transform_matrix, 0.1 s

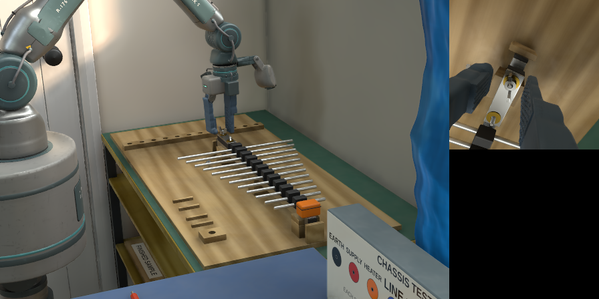R 576 126 95, 0 -1 -100, 96 27 0, 37. Base. Camera 177 -1748 707, 19 92 -33, 97 -22 -5
matrix: -0.270 0.963 0.003 0.576 0.963 0.270 -0.008 0.126 -0.009 0.000 -1.000 0.095; gripper: 0.037
base: 0.000 0.000 0.000

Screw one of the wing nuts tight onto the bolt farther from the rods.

matrix: -0.702 0.712 0.005 0.572 0.712 0.702 -0.007 0.133 -0.009 -0.001 -1.000 0.095
